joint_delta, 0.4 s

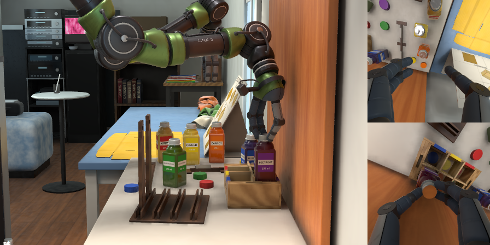R joints -21 31 64 -36 -88 -101, 644 -60 176, -3 6 -100, -52 85 7, 20, tips 0 -19 144, 12 18 146, -12 18 146. L joints 17 17 103 -43 -109 -115, 513 423 281, 0 0 -100, -17 98 0, 60, tips 0 39 146, 12 -38 147, -12 -38 147. Torso joints 771. Base. Camera 475 -1487 425, -2 99 -15, 100 2 0

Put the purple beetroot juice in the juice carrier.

R500501480499516511485t500518493i500480492m500481492 L500500500500500500501t500500499i500500500m500500500 B500500500
